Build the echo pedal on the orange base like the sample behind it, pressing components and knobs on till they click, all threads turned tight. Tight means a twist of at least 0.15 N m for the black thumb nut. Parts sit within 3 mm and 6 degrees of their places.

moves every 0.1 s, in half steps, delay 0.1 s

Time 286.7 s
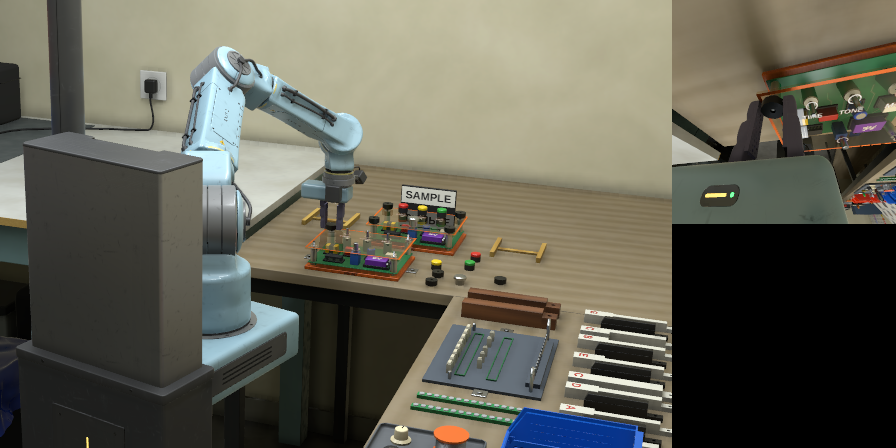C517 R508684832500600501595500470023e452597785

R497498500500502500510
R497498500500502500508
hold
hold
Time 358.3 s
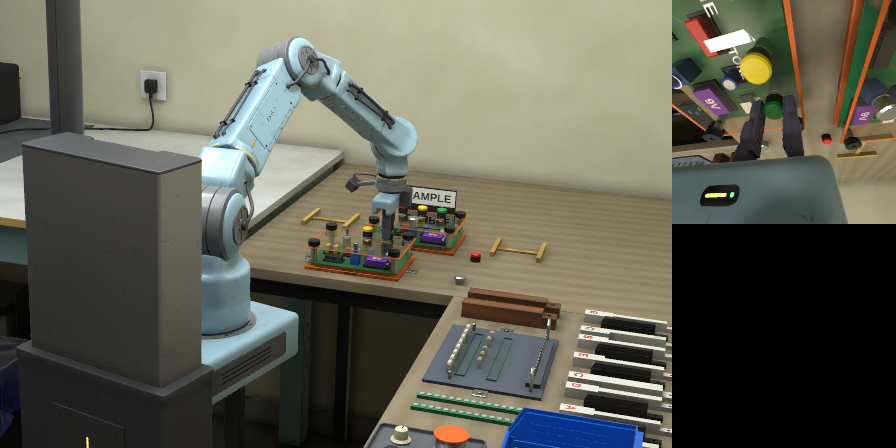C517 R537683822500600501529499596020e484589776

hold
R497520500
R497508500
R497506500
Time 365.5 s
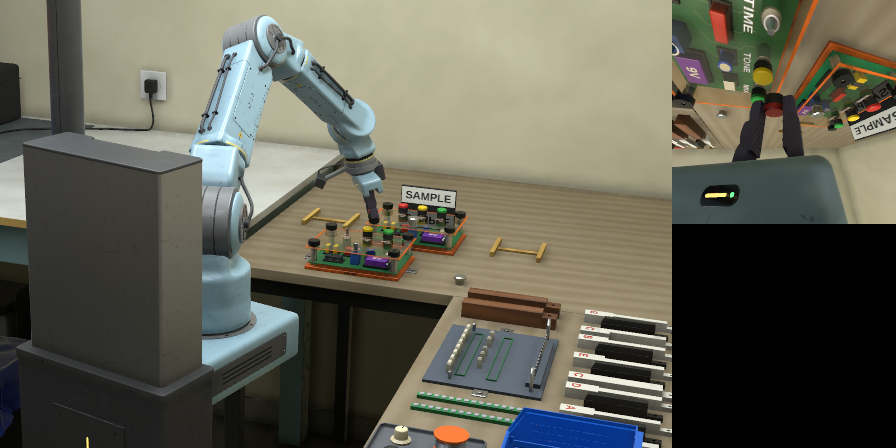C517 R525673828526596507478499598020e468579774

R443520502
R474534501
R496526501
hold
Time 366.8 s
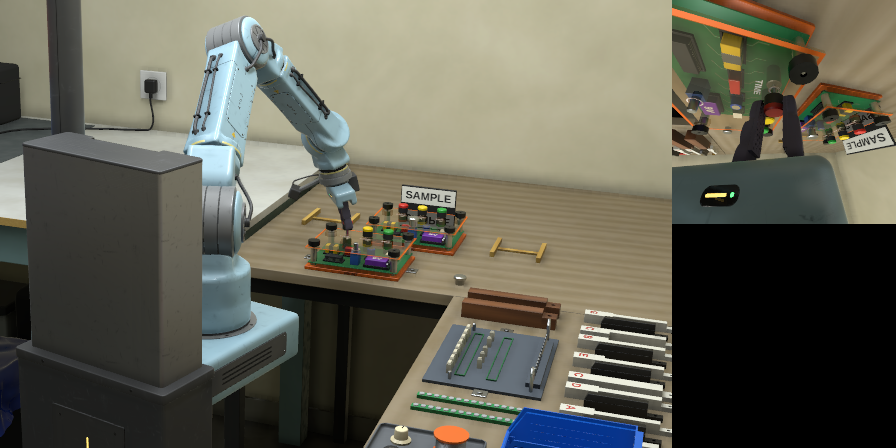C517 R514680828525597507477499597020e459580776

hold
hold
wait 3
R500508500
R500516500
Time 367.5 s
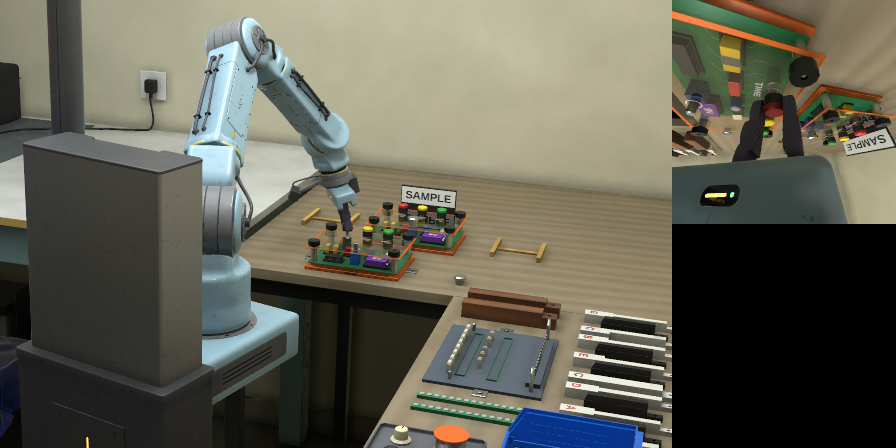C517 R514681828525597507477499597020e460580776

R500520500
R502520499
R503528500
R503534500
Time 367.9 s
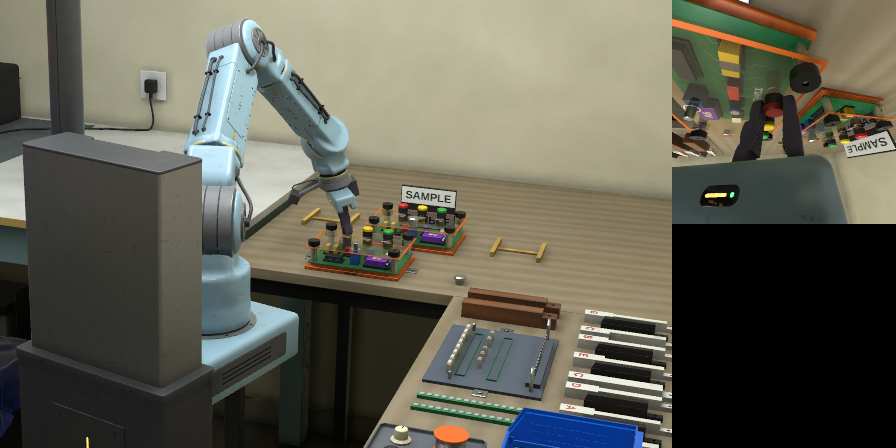C517 R514682828526596507477499597020e460582777

R503536500
R503534500
R501522502
R500510500
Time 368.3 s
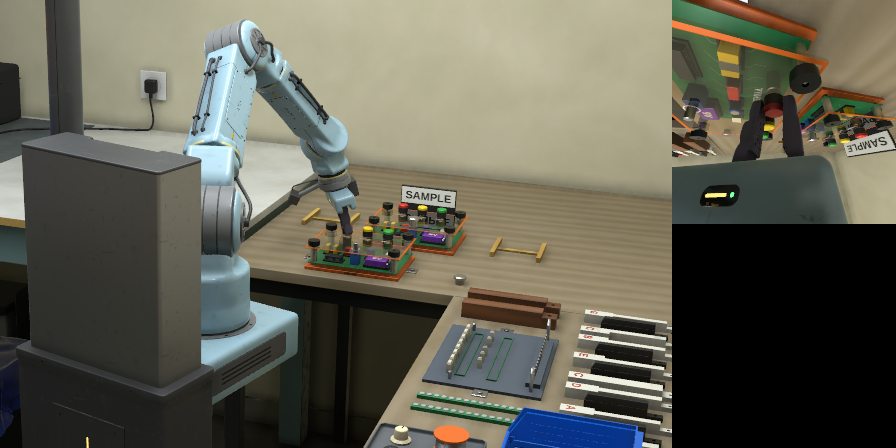C517 R514682828526596507477499597021e459582777

R500506500500500503500
hold
hold
R500502500
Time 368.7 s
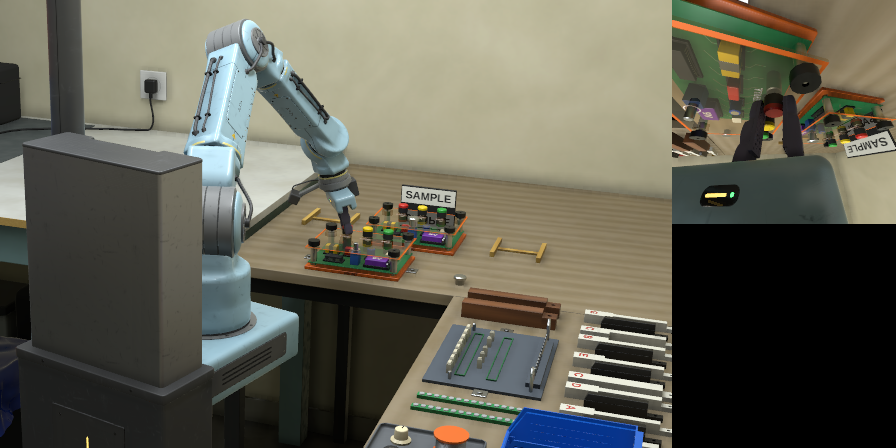C517 R514682828526596507477499597020e459582777

R500498500
hold
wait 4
R500498500500500500514
hold
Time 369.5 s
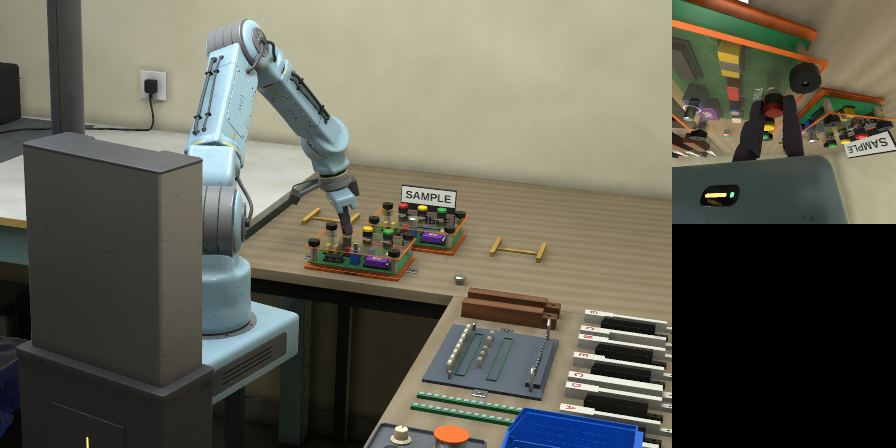C517 R514682828526596507477499597020e460581777

R499498498
hold
R500500500
R500502503
R498488504
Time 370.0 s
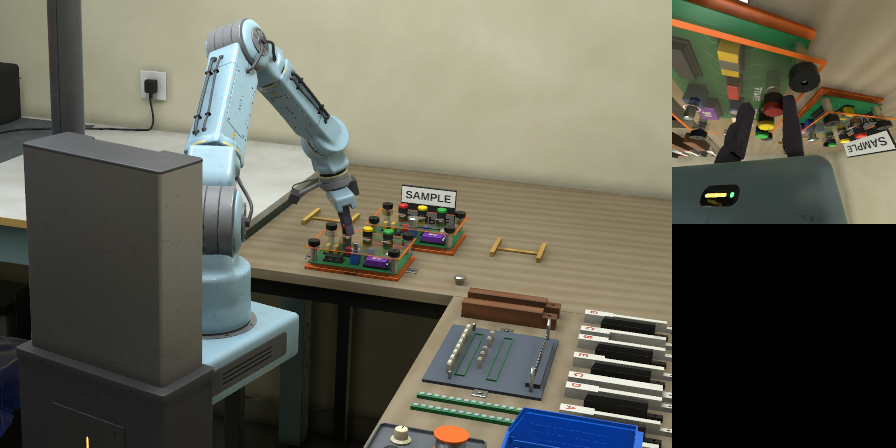C517 R514682829526596507477499597035e460581776

R498462501
R516450488500500503500
R546466471498500507500
R571490454498500510500
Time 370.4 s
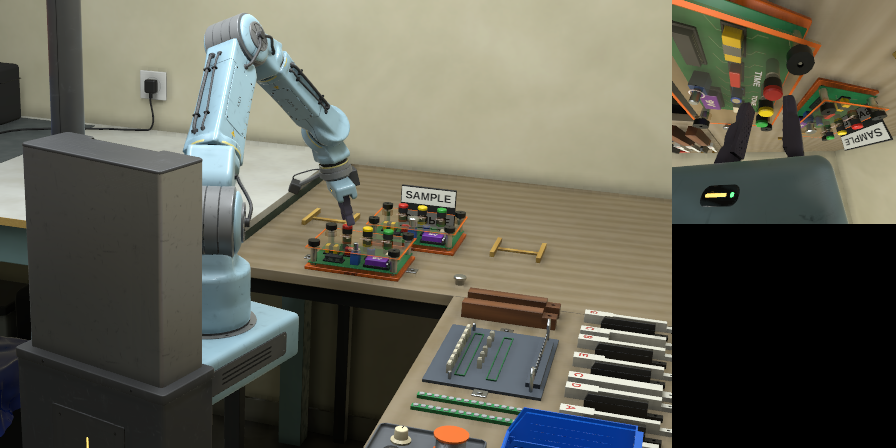C517 R515675828525597507477499597035e460578774

R580508446496500511500
R582514445496500511500
R585518445498500510500
R586518444498500510500
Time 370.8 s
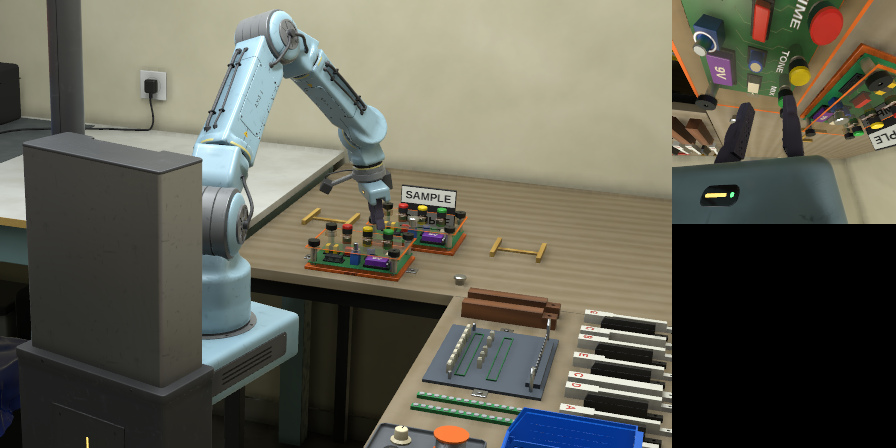C517 R532676817517598505477499597035e476576770

R588516442496500511500
R586516444498500513500
R585518442499500511500
R586516444498500510500
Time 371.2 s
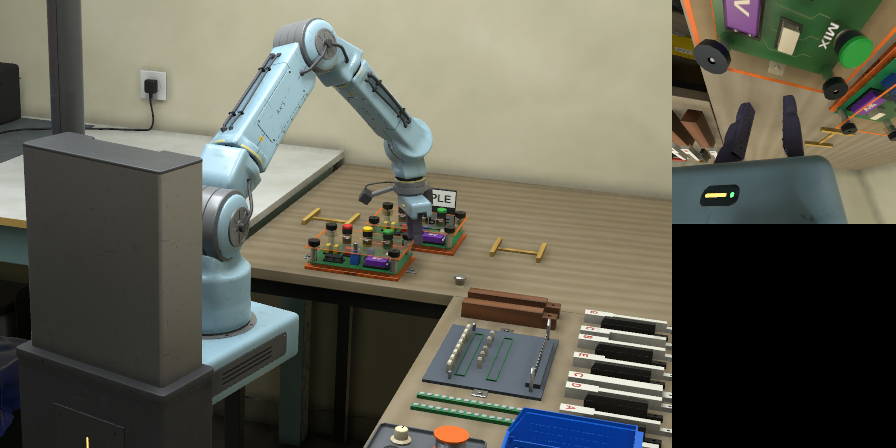C517 R550679804509600503478499597035e494578764

R586516444496502511500
R570522453498502510500
R546530468500500506500
R521526487
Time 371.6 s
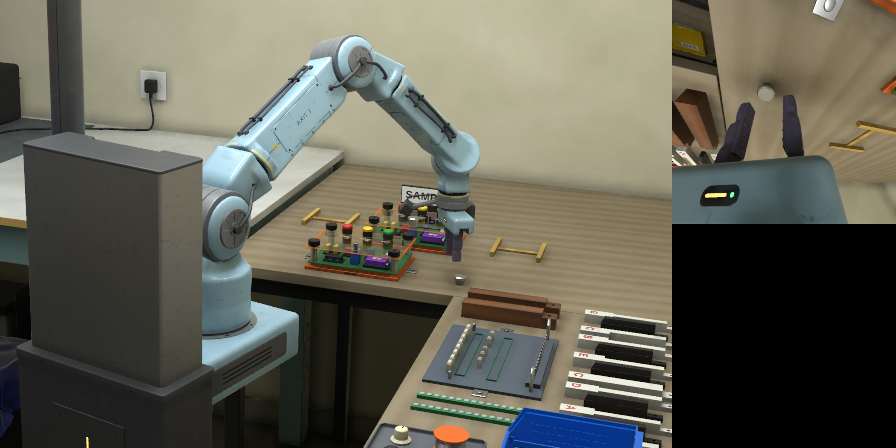C517 R568683792501600501478499598035e510584759

R507514496
hold
hold
hold
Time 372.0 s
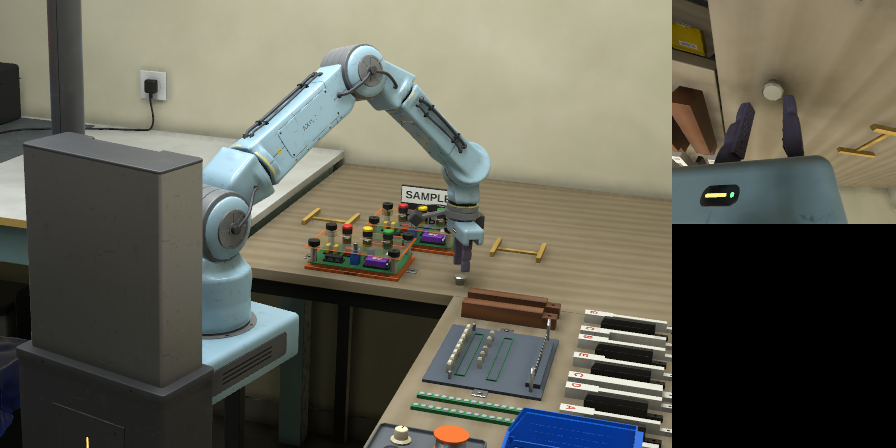C517 R571687790501600501478499598035e513587758

hold
R500514500
R500530503
R500536503
R498532501
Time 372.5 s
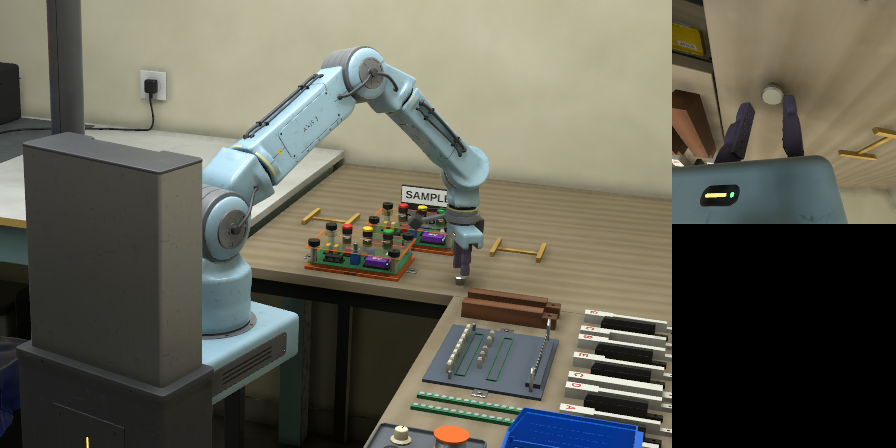C517 R571690791501600501478499598035e514589759

R500520497
R500510497
hold
hold
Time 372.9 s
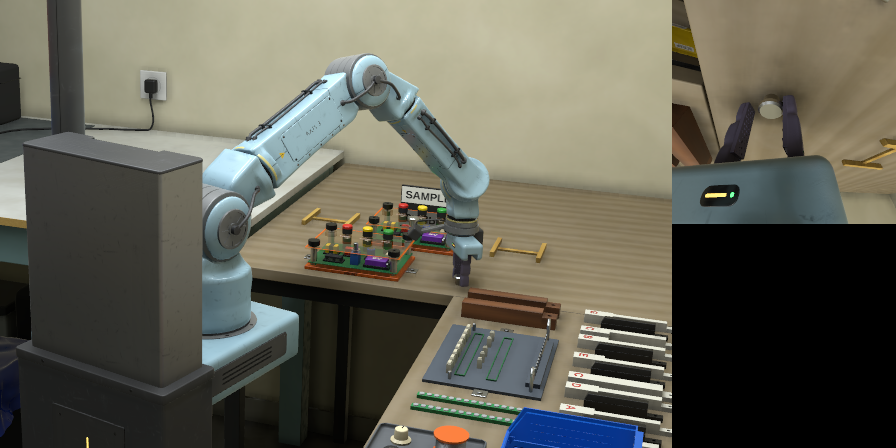C517 R571695790501600501478499598035e515592760

R500500500
hold
R500500500500500500465
hold
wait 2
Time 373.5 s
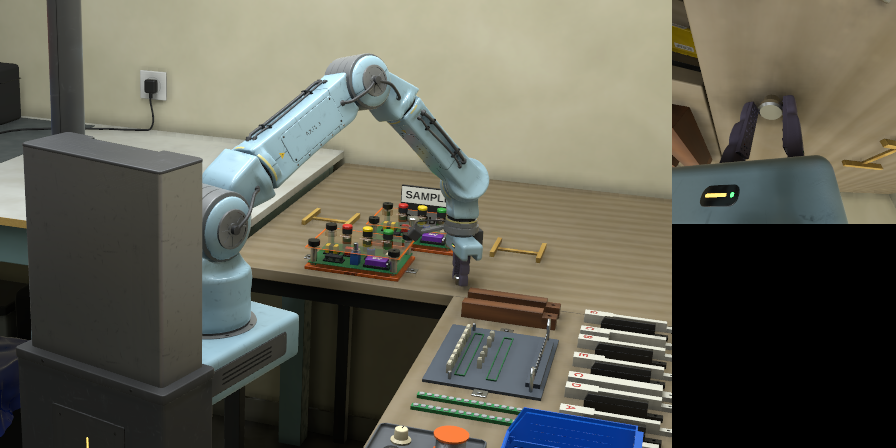C517 R571695790501600501478499598025e515592760

hold
hold
R500494500
R497470500
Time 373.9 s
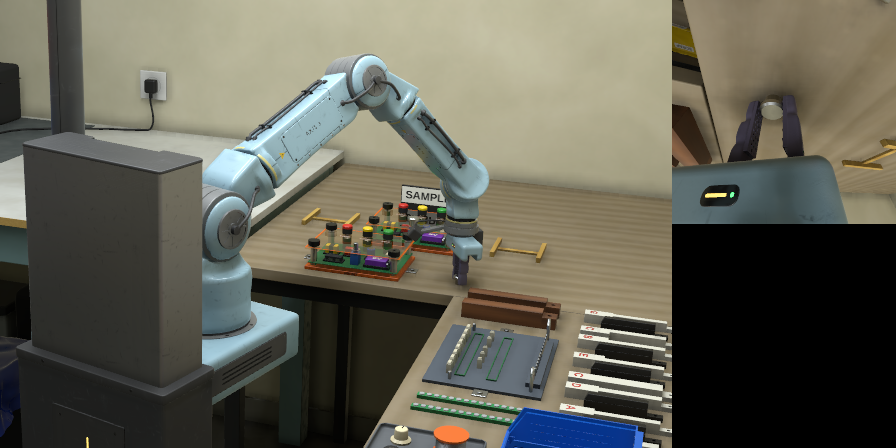C517 R571695790501600501478499598024e515592760

R490446501
R458442510
R425452517498500501500
R406460523
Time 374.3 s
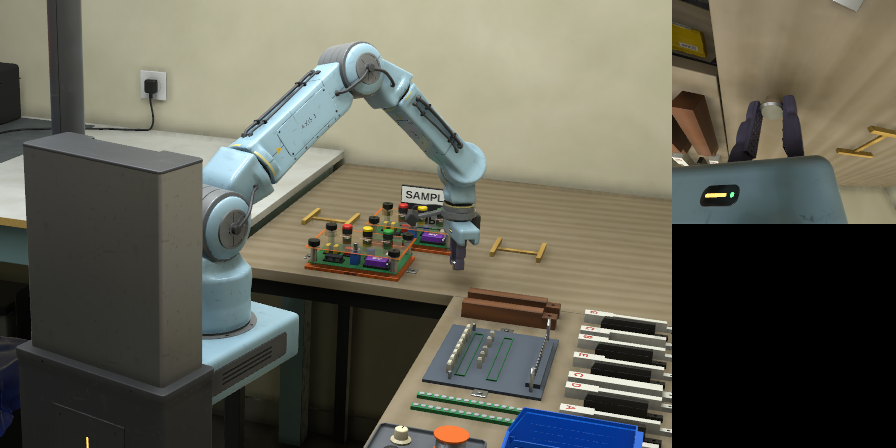C517 R567686791501600501478499598024e510585758

R403466523
R400468526
R399468524e423460506
R401468523
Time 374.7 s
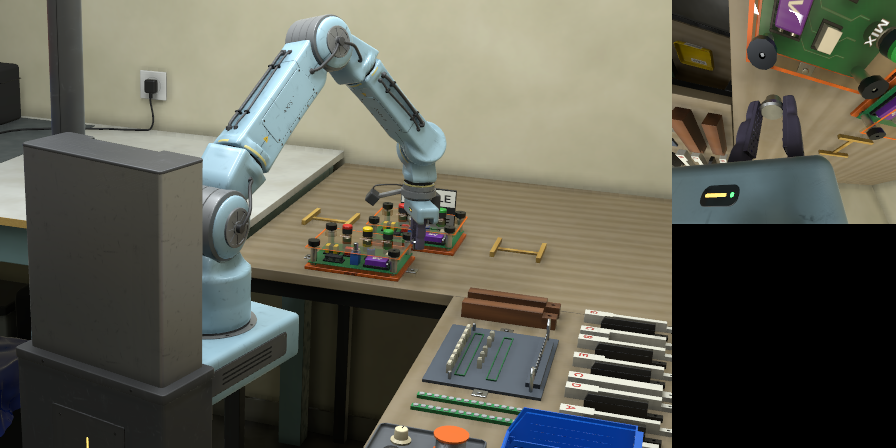C517 R546678797500600501478499598024e495574760

R405472524
R409484523
R421500521
R451524514
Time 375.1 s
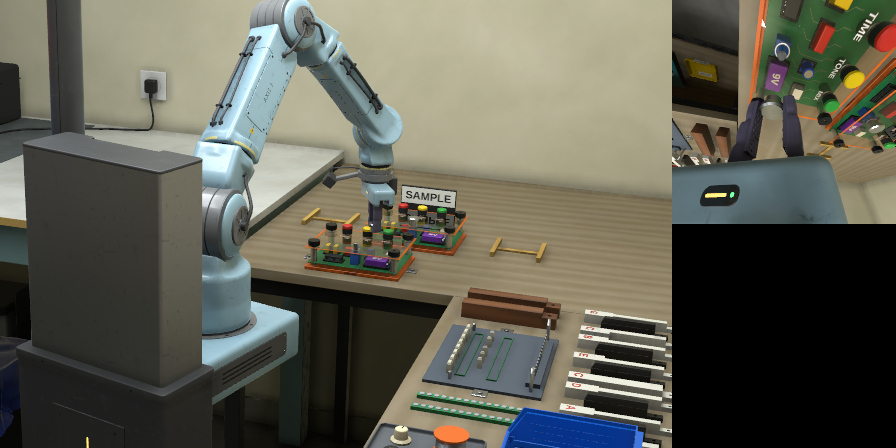C517 R525672802500600501478499598024e480567760

R481540506
R497530500
hold
R500500500
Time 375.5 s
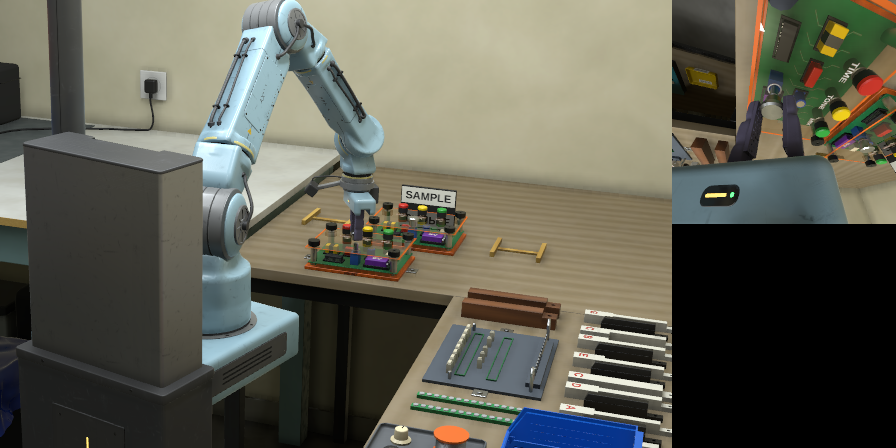C517 R518678804500600501478499598024e477569763

hold
hold
hold
R498502501
R498506501
